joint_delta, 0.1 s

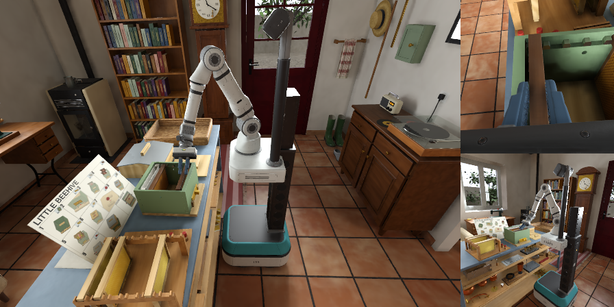R joints -20 21 139 95 49 26, 386 294 1006, 2 80 -60, 100 -3 -1, 19. Torso joints 545. Base. Camera 105 1107 1647, 5 -83 -55, -100 -3 -4

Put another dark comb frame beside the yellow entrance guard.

R504508503514512478481
